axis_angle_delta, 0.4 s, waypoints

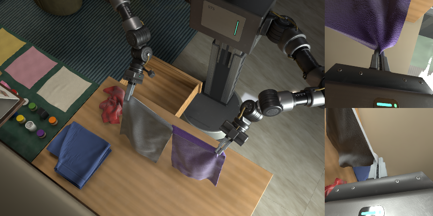R 693 -168 1270, 85 17 -50, 51 -1 86, 3. L 695 292 1268, 85 -17 -50, 15 98 -9, 4. Base. Camera 1156 356 2482, -37 -27 -89, -54 84 -3

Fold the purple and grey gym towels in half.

right position: -0.7 0.0 0.4; rotation: -0.14 -0.99 0.02 0.5; gripper: 0.0
left position: -0.8 0.0 0.4; rotation: -0.19 -0.89 0.41 0.4; gripper: 0.3
base: -4.3 0.0 0.1
